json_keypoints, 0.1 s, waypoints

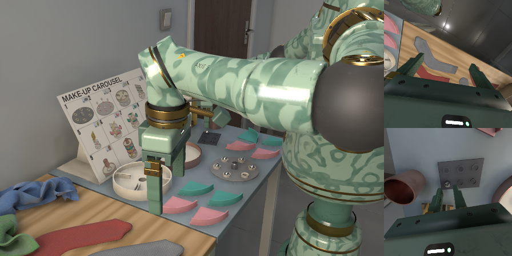R 459 -486 830, -2 0 -100, -17 98 1, 25. L 328 401 1082, -1 -1 -100, 0 100 -1, 110. Base. Camera 148 945 1440, 23 -89 -40, -96 -26 3
{"right": {"points": [461.5, -486.8, 950.1, 463.3, -508.7, 829.9, 455.5, -464.2, 830.2]}, "left": {"points": [328.9, 402.2, 1202.3, 328.1, 465.6, 1081.4, 327.9, 335.6, 1083.1]}, "base": [0.0, 0.0, 0.000]}

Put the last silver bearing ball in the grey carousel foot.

{"right": {"points": [459.6, -487.2, 940.7, 462.3, -509.1, 820.6, 454.5, -464.7, 820.8]}, "left": {"points": [328.2, 399.9, 1202.1, 327.9, 465.0, 1082.1, 328.1, 335.0, 1082.1]}, "base": [0.0, 0.1, 0.000]}
